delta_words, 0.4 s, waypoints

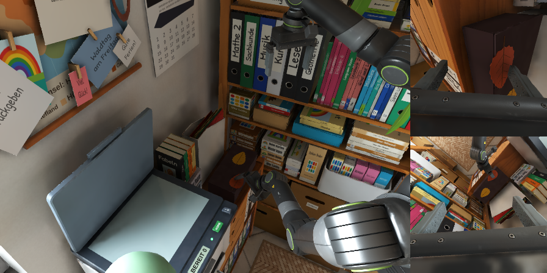R 232 440 775, 0 100 0, -96 0 -28, 110. L 153 1035 799, -47 77 44, -56 -64 52, 100. Camera 1105, -1 67 74, 100 2 0

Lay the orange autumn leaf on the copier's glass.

R right 1 L left 6 up 23 away 11 tipaway 9 tipleft 9 close 69
